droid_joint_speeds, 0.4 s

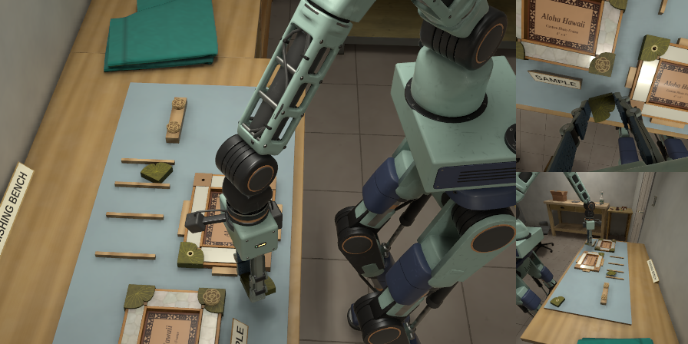R joints -37 37 -3 108 4 34 14, 419 267 83, 0 1 -100, 30 -96 -1, 47. Torso joints 393. Base. Camera 457 893 1037, -6 -67 -74, -100 10 -1

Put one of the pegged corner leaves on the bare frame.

[0.07, -0.05, -0.17, 0.12, 0.17, -0.04, 0.35, 0.72, 0.000, 0.000, 0.000, 0.000]
